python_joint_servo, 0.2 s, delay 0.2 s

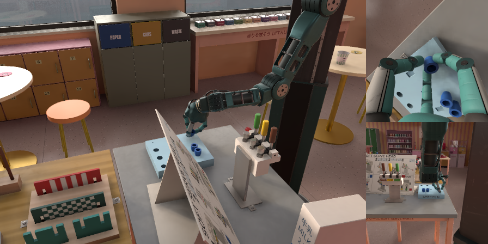R joints 44 20 75 -58 -80 -102, 305 -412 68, -16 -29 -94, 46 82 -33, 22, tips 0 -15 149, 18 11 152, -19 11 152. Torso joints 791. Base. Camera 1307 -59 750, -80 -31 -52, -36 93 0
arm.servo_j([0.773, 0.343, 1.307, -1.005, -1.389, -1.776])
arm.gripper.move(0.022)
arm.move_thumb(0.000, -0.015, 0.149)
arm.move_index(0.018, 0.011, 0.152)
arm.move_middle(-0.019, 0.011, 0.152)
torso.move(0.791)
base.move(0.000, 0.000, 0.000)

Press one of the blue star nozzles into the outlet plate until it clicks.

arm.servo_j([0.627, 0.331, 1.129, -1.348, -1.433, -1.492])
arm.gripper.move(0.007)
arm.move_index(0.009, 0.005, 0.147)
arm.move_middle(-0.009, 0.005, 0.147)
base.move(0.000, 0.000, 0.001)
